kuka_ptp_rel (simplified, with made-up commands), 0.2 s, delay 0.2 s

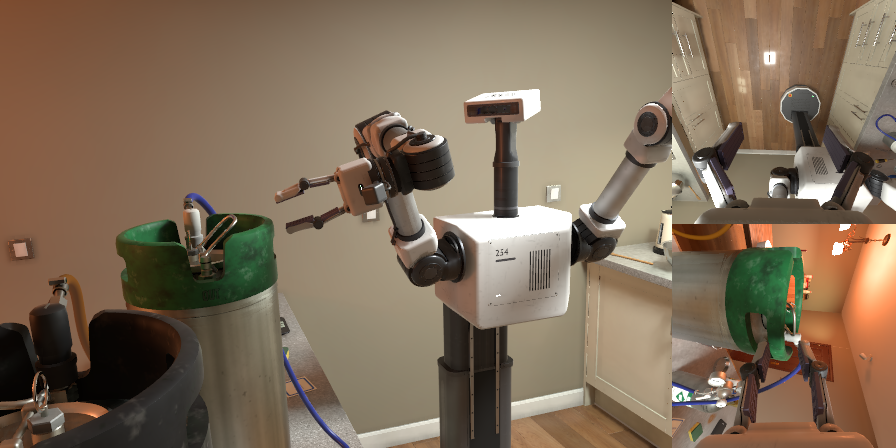R joints 160 23 79 -95 -94 8, 494 -635 1553, -18 -95 -27, 2 -27 96, 37. L joints 150 0 36 0 -114 0, 565 249 1566, 0 0 -100, 0 -100 0, 96. Torso joints 814. Camera 1265 -757 1680, -95 24 -19, 25 97 -6

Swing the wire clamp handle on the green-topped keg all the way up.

R: PTP_REL {A1 -1.80, A2 2.19, A3 -15.99, A4 12.57, A5 -1.87, A6 -16.30}
R: GRIP(21.8)
L: PTP_REL {A1 -0.17, A2 0.03, A3 -0.23, A4 -0.01, A5 -0.08, A6 -0.03}
